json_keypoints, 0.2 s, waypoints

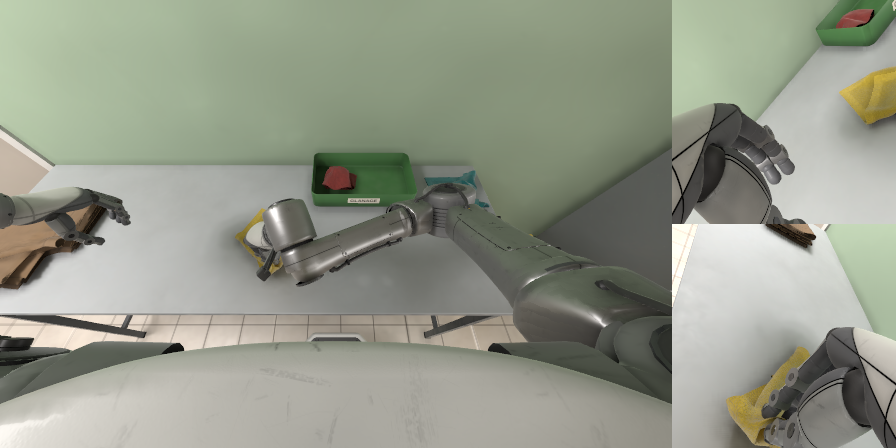R 363 170 908, -4 -8 -100, 50 86 -9, 0, tips 17 39 135, 27 54 136, 7 57 136, -11 51 132. L 386 515 1011, 0 0 -100, -93 38 0, 42, tips 14 -22 134, 24 -80 135, 6 -80 135, -12 -80 132. Base. Head 0 57. Camera 124 3 1446, 54 0 -84, 0 -100 0
{"right": {"points": [367.7, 178.5, 1027.9, 357.5, 160.9, 909.2, 367.5, 178.2, 907.5], "thumb": [16.6, 38.9, 134.9], "index": [27.2, 53.6, 135.6], "middle": [6.7, 56.7, 135.9], "ring": [-11.1, 51.5, 131.7]}, "left": {"points": [386.3, 514.6, 1130.8, 357.8, 526.7, 1010.8, 415.1, 503.3, 1010.8], "thumb": [13.8, -21.8, 134.1], "index": [24.5, -79.9, 135.2], "middle": [6.5, -79.8, 135.2], "ring": [-11.6, -80.4, 131.7]}, "base": [0.0, 0.0, 0.000], "head": [0.001, 0.999]}

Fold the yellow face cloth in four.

{"right": {"points": [367.6, 178.4, 1026.8, 357.3, 160.8, 908.2, 367.2, 178.1, 906.4], "thumb": [19.6, 63.0, 125.9], "index": [21.4, 40.8, 129.9], "middle": [6.0, 48.8, 132.0]}, "left": {"points": [386.5, 515.7, 1150.1, 357.9, 527.7, 1030.1, 415.3, 504.3, 1030.1], "thumb": [13.7, -21.6, 134.1], "index": [24.5, -80.3, 135.2], "middle": [6.5, -79.6, 135.2]}, "head": [0.002, 0.998]}
